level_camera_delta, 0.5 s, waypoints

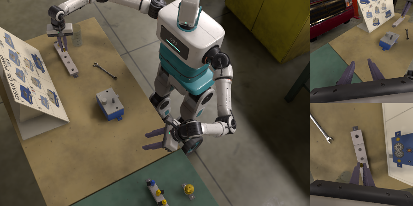R -410 1518 1291, 0 100 0, -99 -1 -15, 12. L 52 1411 679, -69 71 11, 16 0 99, 50. Base. Camera 2564, 5 85 53, 100 -6 0

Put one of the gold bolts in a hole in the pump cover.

R599459394501434500488 L500500500
